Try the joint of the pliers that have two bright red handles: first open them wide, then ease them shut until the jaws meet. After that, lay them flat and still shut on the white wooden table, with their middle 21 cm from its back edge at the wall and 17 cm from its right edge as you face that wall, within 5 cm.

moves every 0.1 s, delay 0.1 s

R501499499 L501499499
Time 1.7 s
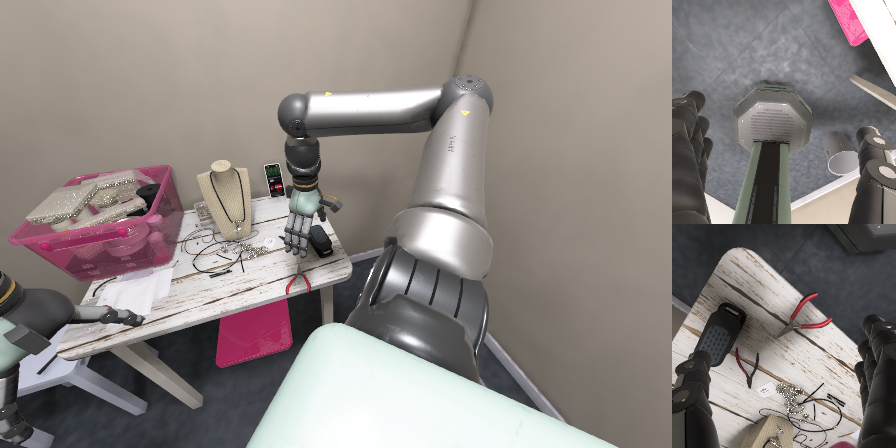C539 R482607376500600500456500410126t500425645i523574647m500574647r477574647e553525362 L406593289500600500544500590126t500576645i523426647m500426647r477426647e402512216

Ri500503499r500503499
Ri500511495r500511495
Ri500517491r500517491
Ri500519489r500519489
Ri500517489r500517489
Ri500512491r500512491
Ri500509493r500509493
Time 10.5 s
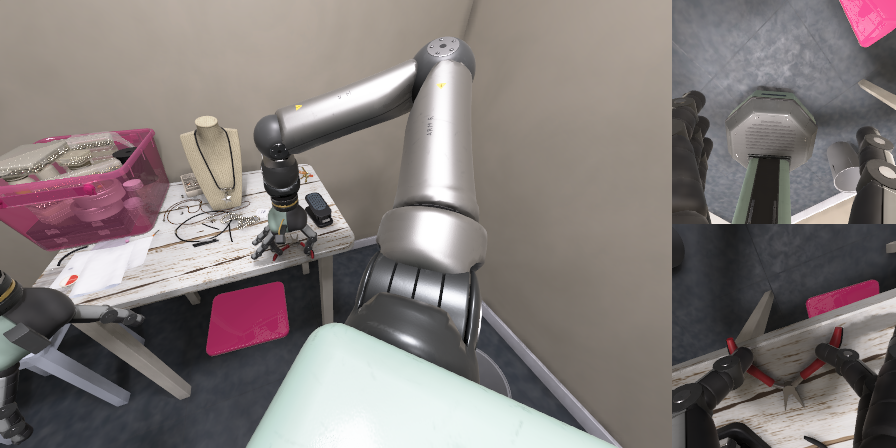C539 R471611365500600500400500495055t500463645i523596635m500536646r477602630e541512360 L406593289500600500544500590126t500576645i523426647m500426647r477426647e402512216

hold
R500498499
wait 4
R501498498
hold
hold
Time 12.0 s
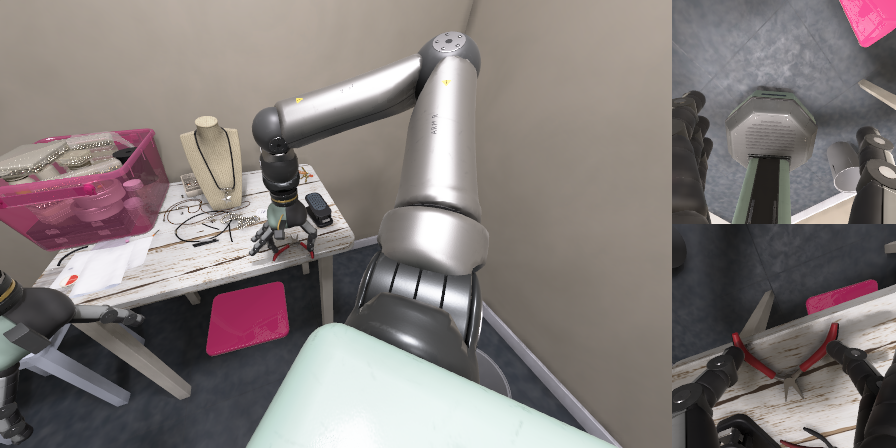C539 R471609364500600500400500495095t500445649i523600632m500558650r477602630e541512360 L406593289500600500544500590126t500576645i523426647m500426647r477426647e402512216

Rt500480496
Rt500489497
hold
hold
R501503502500499501500t500503500m500497500
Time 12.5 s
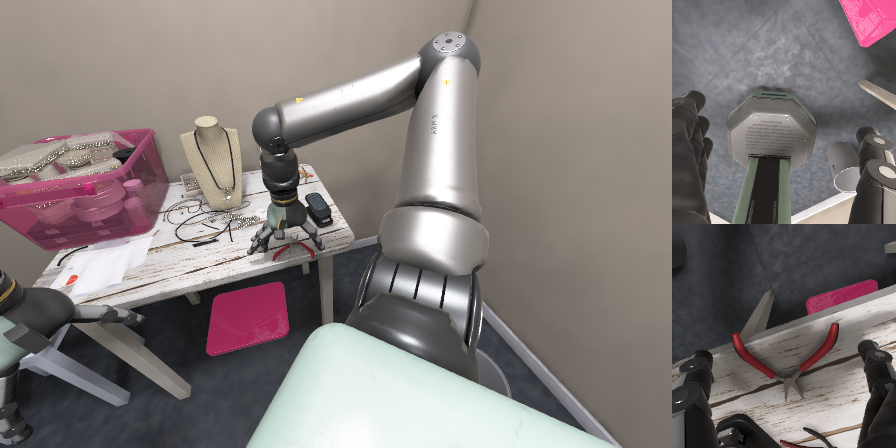C539 R471609364500600500400500495126t500425645i523602629m500574647r477602630e541512360 L406593289500600500544500590126t500576645i523426647m500426647r477426647e402512216

R502507504500498501500t500505500m500495500
R502508504
R501508502500499500500t500503499m500496500
R500507501t500501500m500499500
R500505500t500505501i500498502m500491502r500499501
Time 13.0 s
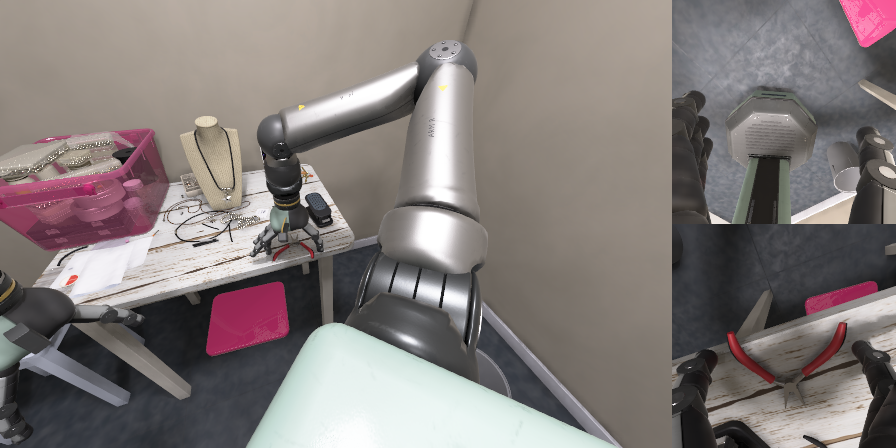C539 R471614366499600500400499493120t500430645i523602629m500567647r477602630e541514361 L406593289500600500544500590126t500576645i523426647m500426647r477426647e402512216

R500503498t500500499i500501500m500499500r500500499
Rt500503499m500497499
R501499498t500505499m500496499
R501499498t500508500m500496499
R501499497t500511500m500494500
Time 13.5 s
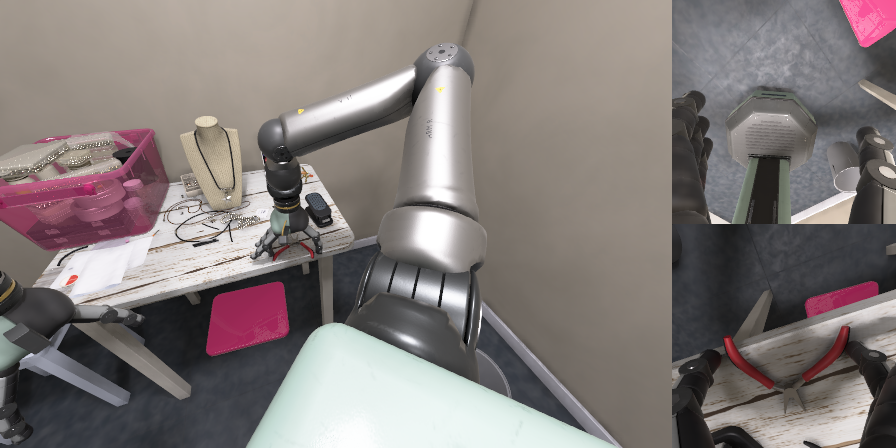C539 R471615366499600500400499493107t500436645i523602630m500561647r477598633e541515362 L406593289500600500544500590126t500576645i523426647m500426647r477426647e402512216

Rt500510500i500501499m500493500
R500499498t500508500m500490500
R500499498t500506500m500488500
R501499498t500506500m500488499
R501499498t500506500m500490496
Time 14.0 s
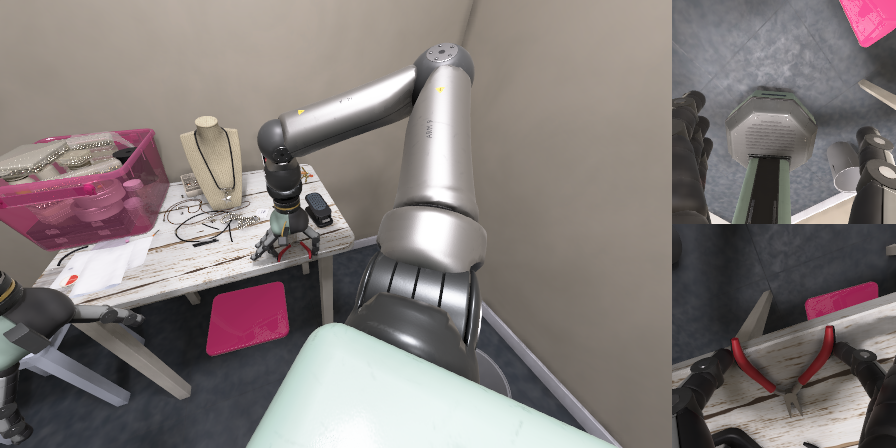C539 R471615365499600500400499493084t500446645i523601631m500548646r477598633e541515362 L406593289500600500544500590126t500576645i523426647m500426647r477426647e402512216

R501500497t500507500m500495499
Rt500508498m500496496
Rt500509495
R500499498t500504500i500501499m500487497r500503497
R501499497t500514500i500498502m500477494r500501500
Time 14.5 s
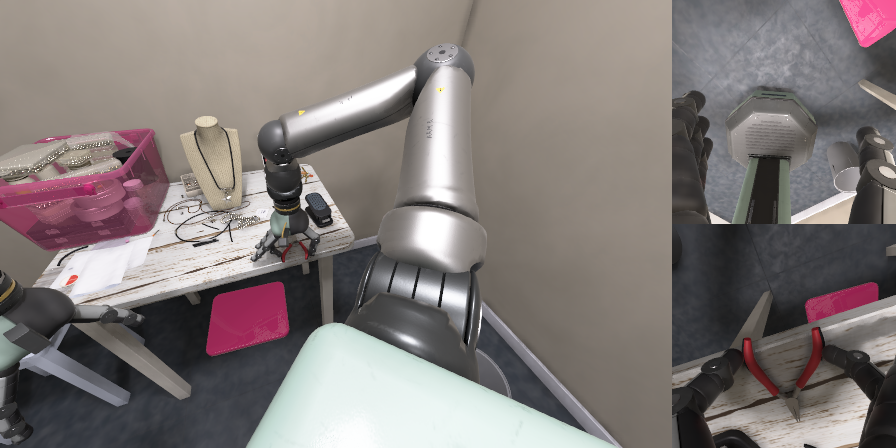C539 R471615365499600500400499493065t500456643i523601631m500539642r477598633e541515362 L406593289500600500544500590126t500576645i523426647m500426647r477426647e402512216

R501500497t500517500i500494505m500475493r500497502
Rt500512500i500493506m500485490r500495504
R501501498t500507500i500495504m500491494r500496503
R501500498t500502500i500501499m500497499r500501500
R500497499t500494500i500506495m500512508r500504497
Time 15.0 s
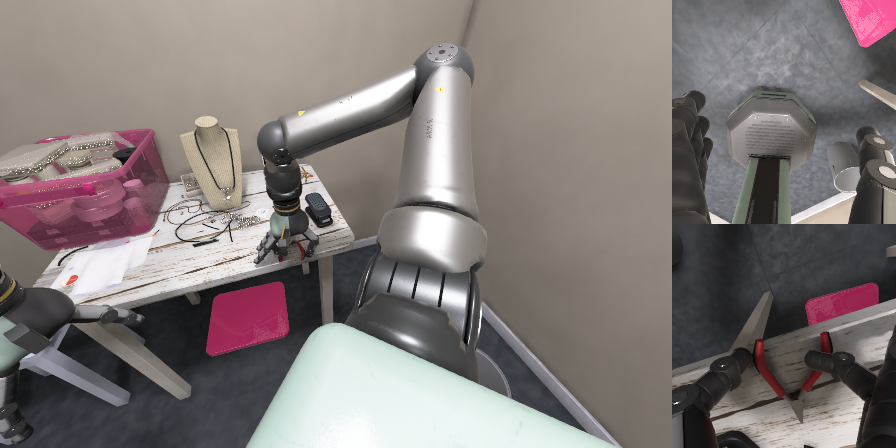C539 R472615364499600500400499493044t500463644i523594637m500525636r477594637e541515362 L406593289500600500544500590126t500576645i523426647m500426647r477426647e402512216

R500492499t500489501i500505496m500514510r500507494
R501490499i500507494m500515508r500506495
R501489499t500495500i500504496m500510504r500505496
R500488501t500498500i500505496m500502497
R499491510500497501500t500503498m500494491
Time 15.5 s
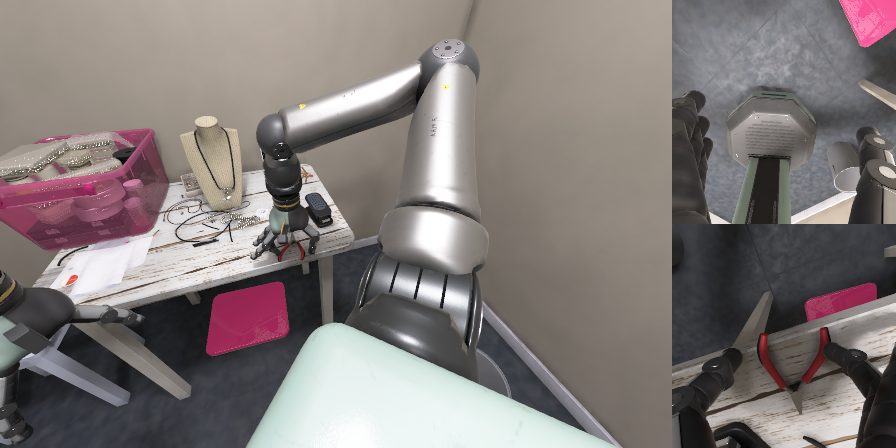C539 R471610364499600500400499493072t500453645i523598633m500543646r477602630e542513360 L406593289500600500544500590126t500576645i523426647m500426647r477426647e402512216

R499497519500495501500t500506494m500490487r500501499
R499500524500494502500t500509489m500490488
R498500524500494502500t500511485m500491492
R499500522500494503500t500511488m500497496
R500500517500495502500t500508493m500498499
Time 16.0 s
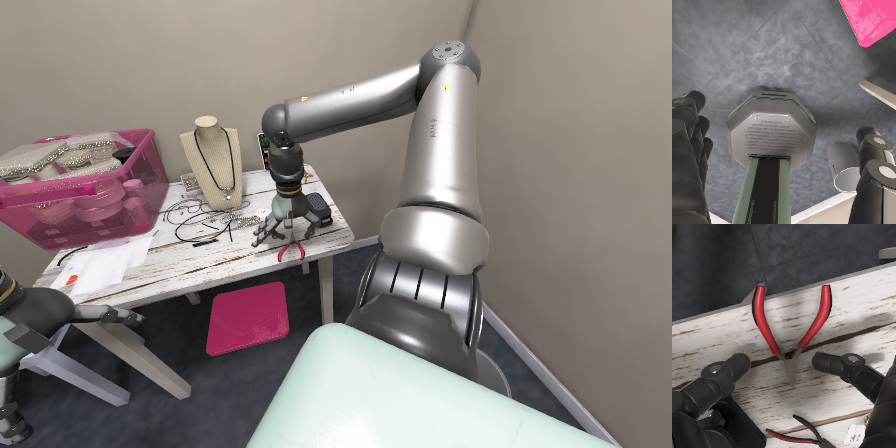C539 R470610376495600499402495482045t500466631i523601631m500529631r477601631e543515361 L406593289500600500544500590126t500576645i523426647m500426647r477426647e402512216

R500499509t500505498m500498500
Rt500501504m500497499
Rt500498507i500499500m500490497r500499500
R501499499500500501500t500494503i500502498m500499500r500502498
Rt500499498r500502498
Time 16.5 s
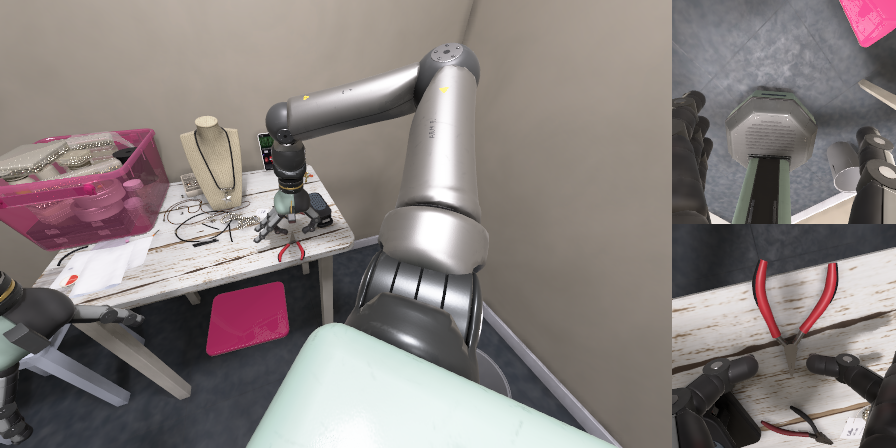C539 R470610379494600498402494480037t500468633i523599633m500523629r477599633e543515361 L406593289500600500544500590126t500576645i523426647m500426647r477426647e402512216

Rt500501496
R500500499t500503497
R497506499
R495512500t500503499m500499500
R496515500t500502500i500503497m500501500r500504496
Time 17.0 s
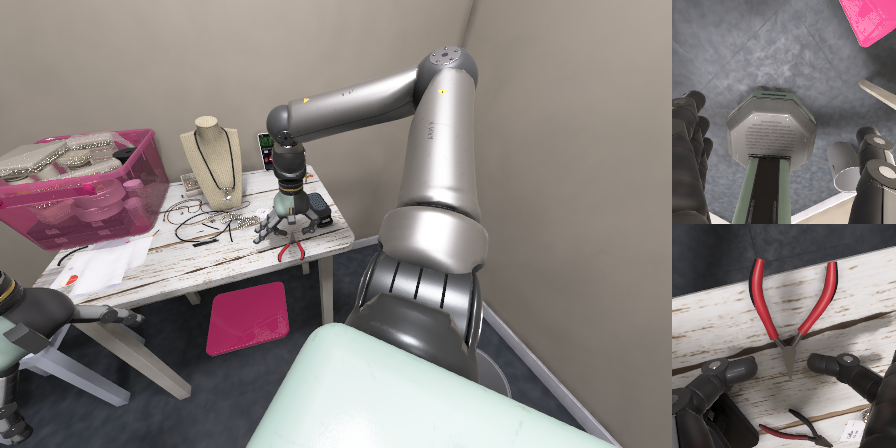C539 R469613379494600498402494480038t500470629i523600631m500526630r477599632e542516362 L406593289500600500544500590126t500576645i523426647m500426647r477426647e402512216

R498514499
R499511499m500501500
R500508499r500503498
Ri500504497
Rr500503497
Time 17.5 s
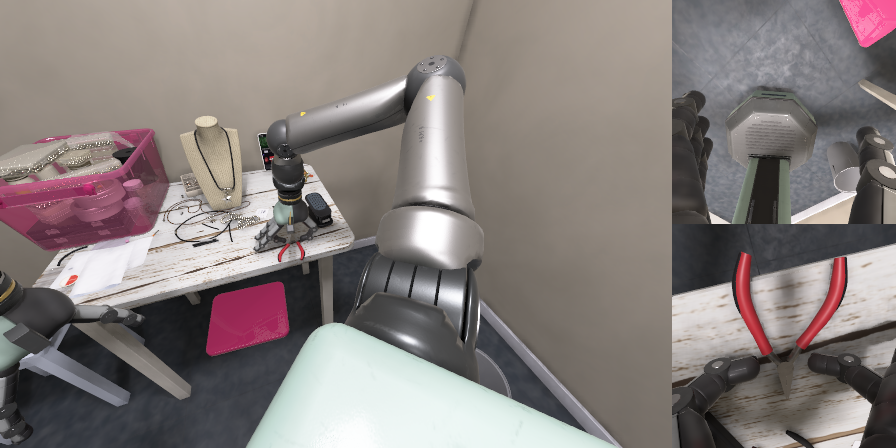C539 R468619379494600498402494480038t500471629i523601631m500527630r477601631e540519364 L406593289500600500544500590126t500576645i523426647m500426647r477426647e402512216

Rt500502500i500502498m500498500
Rt500505500m500495500r500501499
hold
R500500499m500495500
Rt500503500m500495500
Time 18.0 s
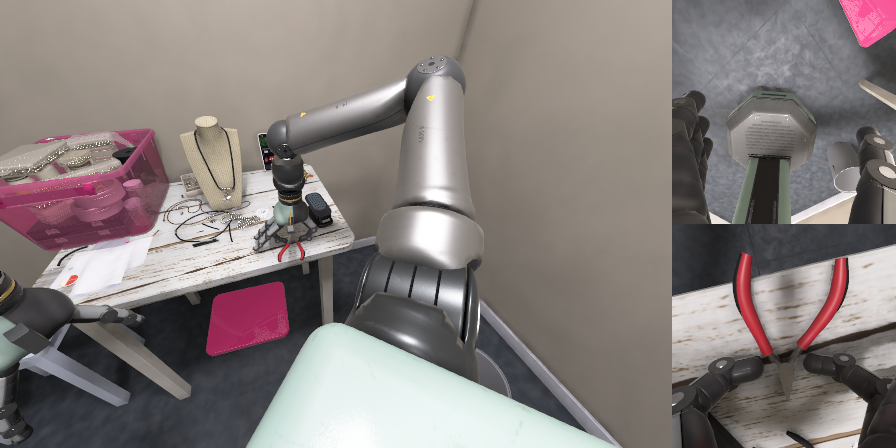C539 R468619379494600498402494480029t500475629i523603629m500522630r477603629e540519364 L406593289500600500544500590126t500576645i523426647m500426647r477426647e402512216

Rm500495500
Rt500503500m500495500
Rt500503500m500495500
Rt500504500m500495500
Rt500504500m500495500
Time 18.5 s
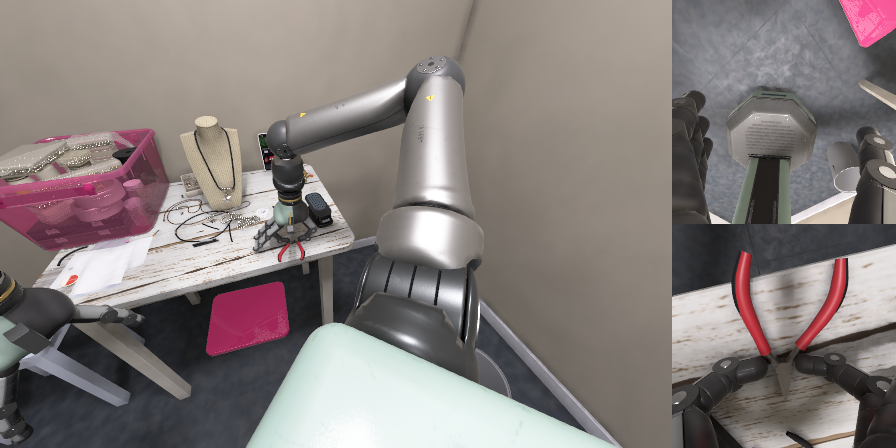C539 R468619379494600498402494480019t500479629i523603629m500515630r477603629e540519364 L406593289500600500544500590126t500576645i523426647m500426647r477426647e402512216

Rt500504500m500495500
Rt500504500m500498500
Rt500501499m500497498r500499501
Rt500502499i500496503m500495497r500496503
R501499499t500503499i500494505m500494497r500494505
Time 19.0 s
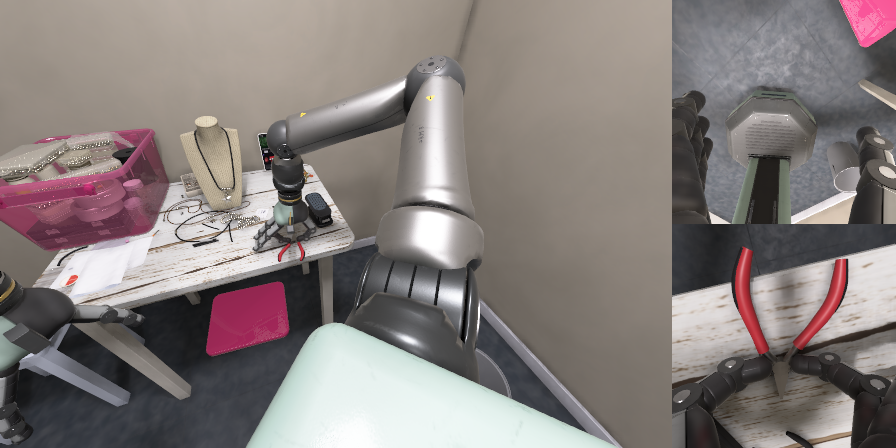C539 R468619379494600498402494480013t500481628i523602630m500512630r477602630e540519364 L406593289500600500544500590126t500576645i523426647m500426647r477426647e402512216

R501495499t500503499i500494505r500494505
R501491499t500503499i500494505m500495498r500494504
R500488499t500504498i500494505m500493497r500494505
R500487499t500505498i500493505r500493505
R500484499i500493504m500492496r500493504
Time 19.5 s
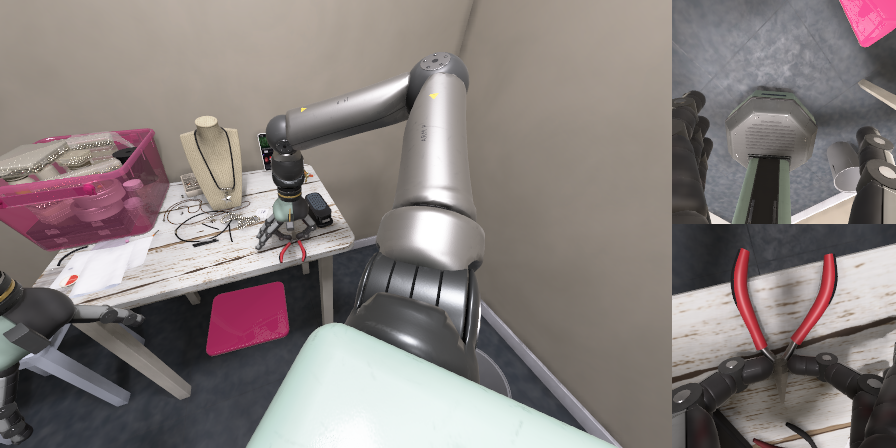C539 R468615379494600498402494480011t500482628i523593637m500510630r477593637e541517363 L406593289500600500544500590126t500576645i523426647m500426647r477426647e402512216

R501483498t500506498i500495503m500491496r500493504
R501488498t500507497i500495503m500490495r500493504
Ri500494503m500489494r500495503
Rt500508496m500488493r500495503
Ri500496502m500487492
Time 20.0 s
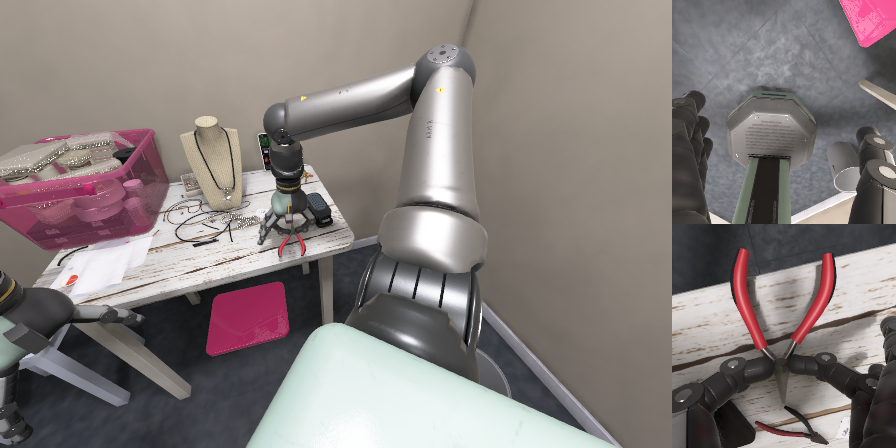C539 R468611379494600498402494480009t500483628i523583642m500510631r477583642e542515362 L406593289500600500544500590126t500576645i523426647m500426647r477426647e402512216

R500497500500501500500t500508496i500497501m500486492
R499486504500504500500t500509496i500497501r500498501e497492497
R498475509500509501500i500497502m500486491r500497501e498488494
R497471515500513502500
R496472521500516501500
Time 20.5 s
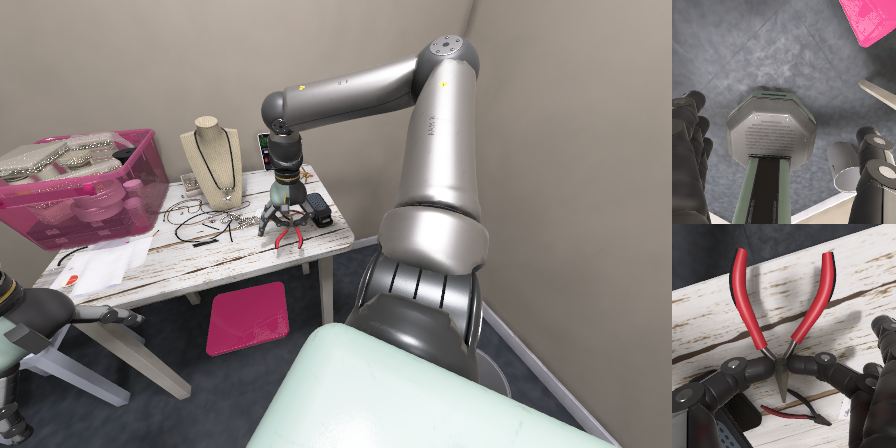C539 R467603384492600499401492492009t500484629i523580644m500510631r477579644e542512360 L406593289500600500544500590126t500576645i523426647m500426647r477426647e402512216

R494476527500517501500
R493482531500517501500
R493486534500517501500
R493489535501517501500
R493492535501517502500i500499500m500485491r500499501
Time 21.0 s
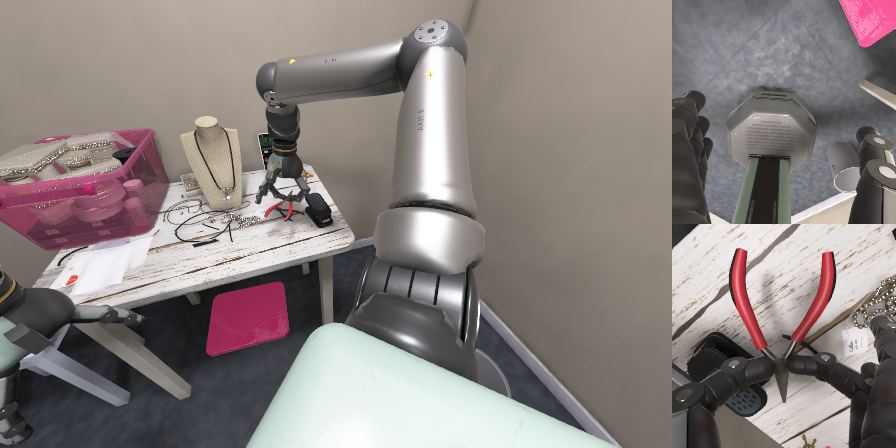C539 R464594401491600502403490524009t500484629i523579645m500510631r477579644e533508359 L406593289500600500544500590126t500576645i523426647m500426647r477426647e402512216

R493494536501517502500
R493496536501517501500
R492498536501517501500
R492500536502518502500
R492502535502517502500
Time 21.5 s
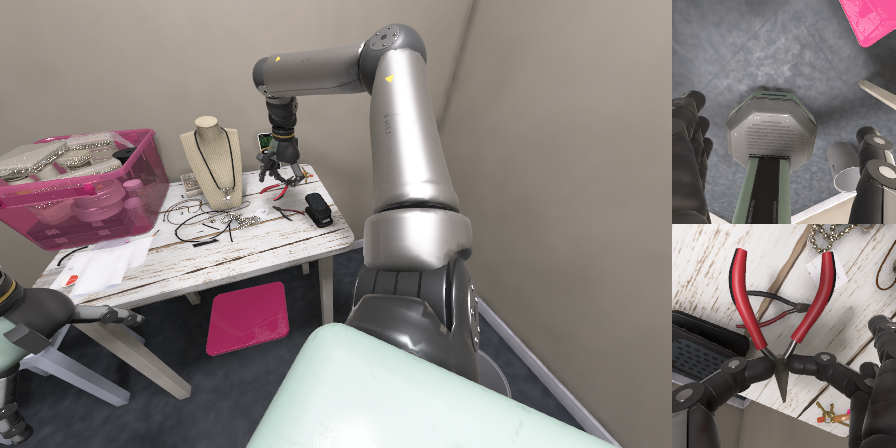C539 R459593422489599506417488554008t500484629i523578645m500510631r477578645e519510362 L406593289500600500544500590126t500576645i523426647m500426647r477426647e402512216

R493504534501517501500
R493507534501517501500
R492512533502517501500
R493516531501517500500
R494521526501517500500
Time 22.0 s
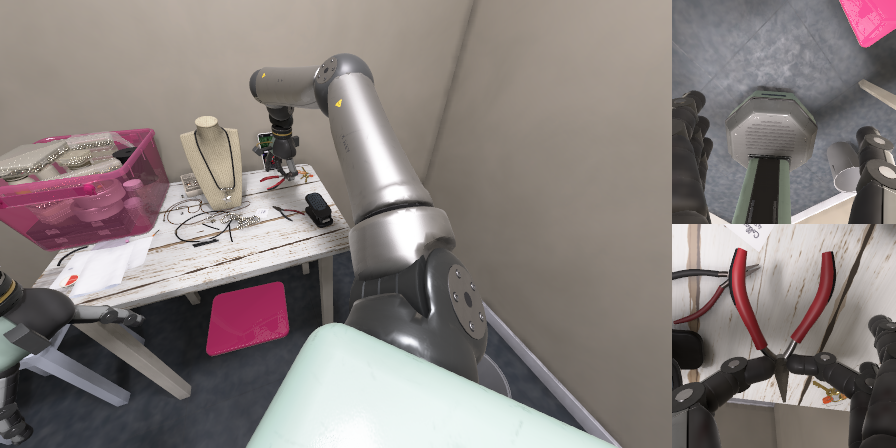C539 R455599441491599510439487578008t500484629i523578645m500510631r477578645e499521365 L406593289500600500544500590126t500576645i523426647m500426647r477426647e402512215

R496526522501516500500e471535504
R498526516501512501500e483527503
R499525510501508501500e492519503
R500521505e496513502
R500517502e499509502
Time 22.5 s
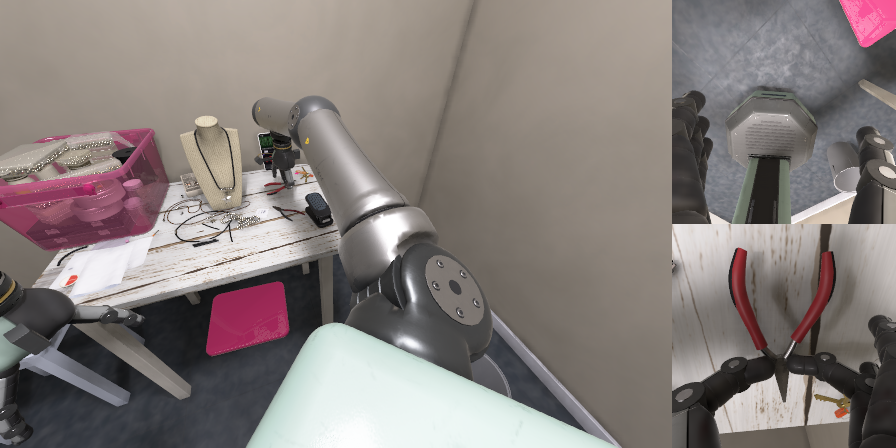C539 R454613450494599512456486589008t500484629i523578645m500510631r477578645e490534366 L406593289500600500544500590126t500576645i523426647m500426647r477426647e402512215

R500513500e500508502
R500509499500500500500e498507501
R501504498e498506501
hold
R501498499501500501500
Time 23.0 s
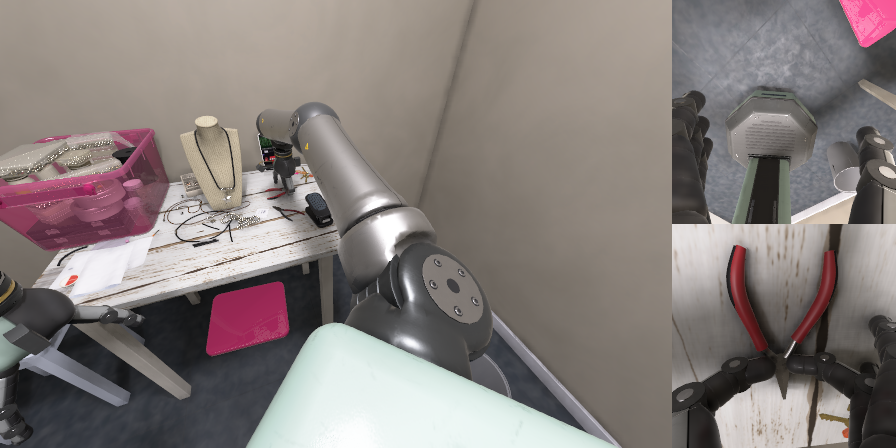C539 R453618450494599512455486588008t500484628i523578645m500510631r477578645e491536367 L406593289500600500544500590126t500576645i523426647m500426647r477426647e402512215

hold
hold
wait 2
R501498498
R501497497m500485489
hold
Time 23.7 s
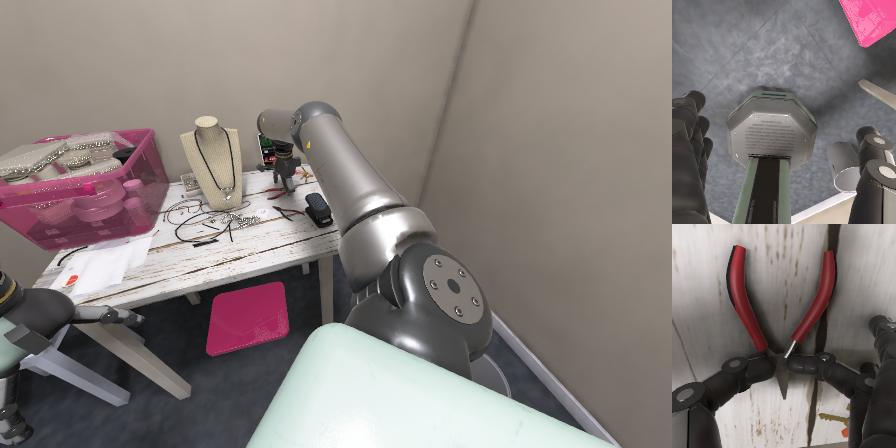C539 R453618450493599513456486588008t500484628i523578645m500510631r477578645e492535367 L406593289500600500544500590126t500576645i523426647m500426647r477426647e402512215

R501498498
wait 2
Rt500504498m500492495
Rt500500501m500499500
Rt500499500m500501500
hold
Rt500499499m500501499
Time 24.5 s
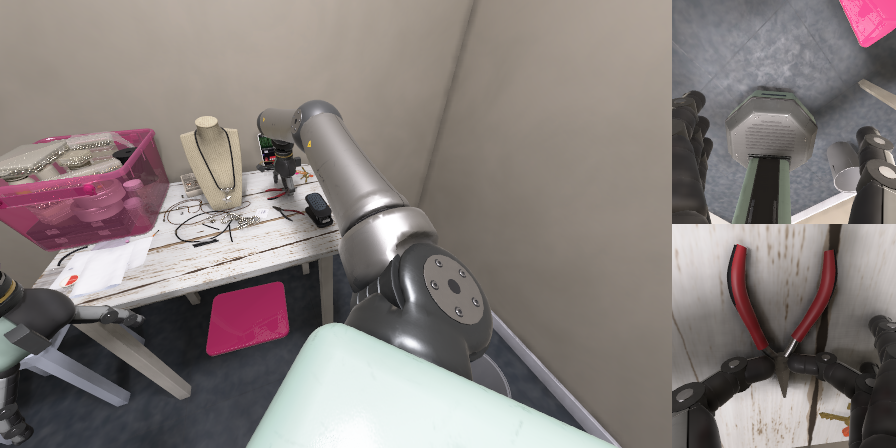C539 R454618450493599513456486588011t500483629i523578645m500511632r477578645e492535367 L406593289500600500544500590126t500576645i523426647m500426647r477426647e402512215

Rt500499499m500501499
Rt500495499i500502499m500505499r500502499
Rt500490501i500512493m500511499r500513493
Rt500486501i500517491m500513499r500516491
Rt500489501i500516490m500511500r500515491
Rt500495500i500513490r500512491
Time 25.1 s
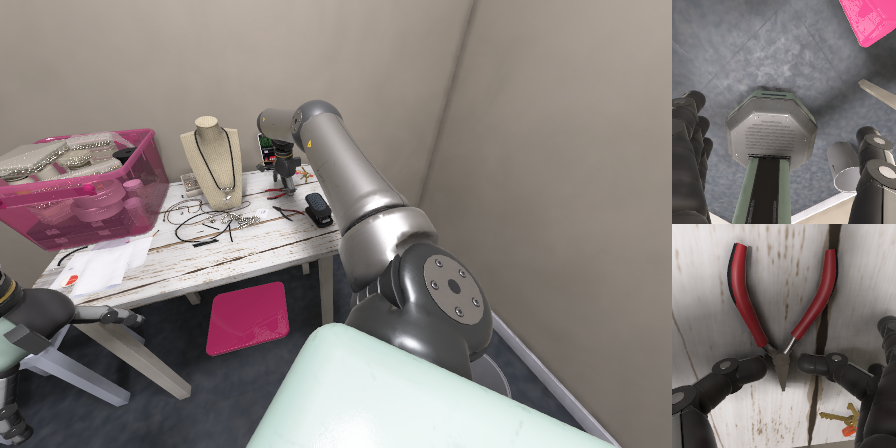C539 R454618450493599513456486588032t500473629i523591638m500522631r477590639e492535367 L406593289500600500544500590126t500576645i523426647m500426647r477426647e402512215

Rt500500499i500505496m500503500r500510492
Rt500502500i500509492
Ri500508493r500505496
R501495498i500504496
R501487498i500504496
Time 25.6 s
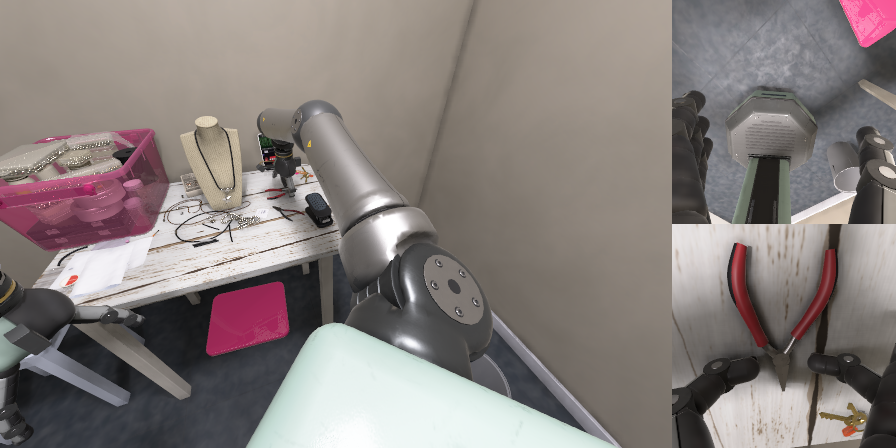C539 R454618450493599513456486588037t500472629i523600631m500527631r477602630e492534367 L406593289500600500544500590126t500576645i523426647m500426647r477426647e402512215

R501479496
R502473494i500502498
R504468490t500496500m500503500
R506465486t500493502m500507502
R506466484t500490507m500510507
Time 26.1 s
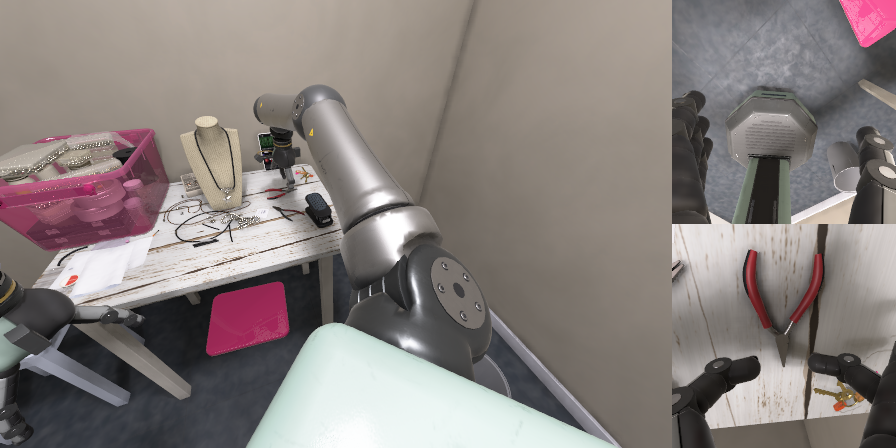C539 R455605447493599513456485588040t500471629i523598633m500528631r477603629e495524364 L406593289500600500544500590126t500576645i523426647m500426647r477426647e402512215

R507469482t500488511i500503498m500511511
R506474482t500488514m500510513
R506479483t500488510i500504496m500510509
R504485487t500491506i500503497m500508505
R503493493
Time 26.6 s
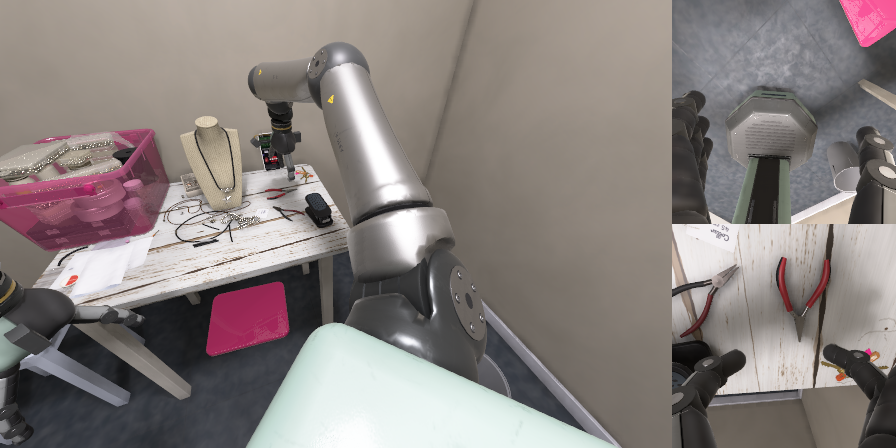C539 R457591439493599513456485588074t500454644i523600631m500545646r477603629e503512361 L406593289500600500544500590126t500576645i523426647m500426647r477426647e402512216

R501498497
hold
hold
hold
hold
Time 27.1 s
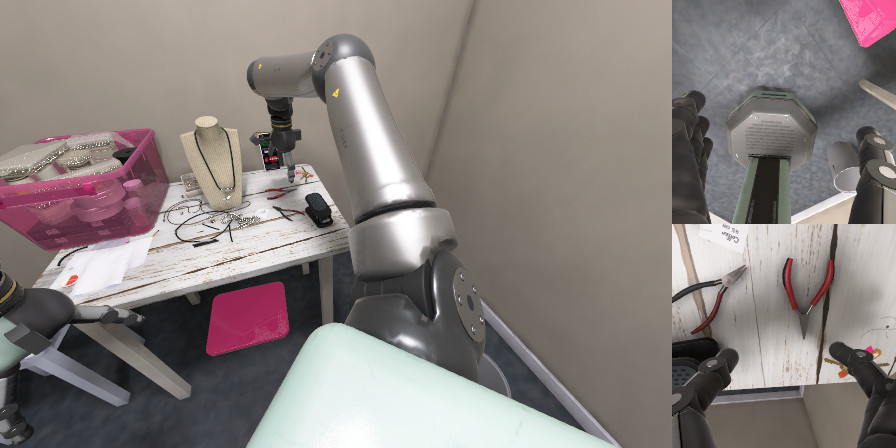C539 R458590438493599513456486588080t500450645i523602629m500548647r477603629e503512361 L406593289500600500544500590126t500576645i523426647m500426647r477426647e402512216

hold
hold
hold
hold
hold
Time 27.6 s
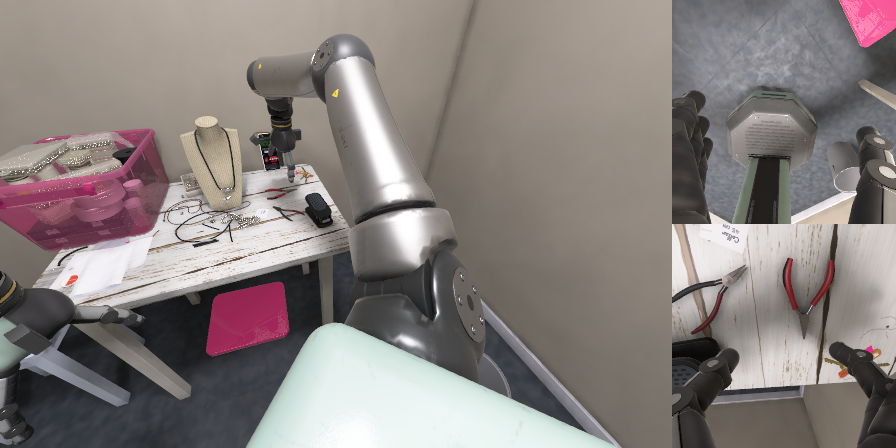C539 R458590438493599513456486588080t500450645i523602629m500548647r477603629e503512361 L406593289500600500544500590126t500576645i523426647m500426647r477426647e402512216

hold
hold
hold
hold
hold
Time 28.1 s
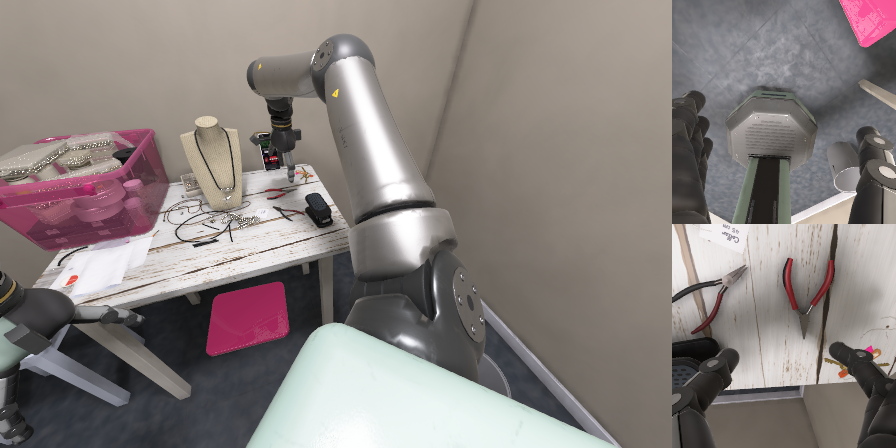C539 R458590438493599513456486588080t500450645i523602629m500548647r477603629e503512361 L406593289500600500544500590126t500576645i523426647m500426647r477426647e402512216

done
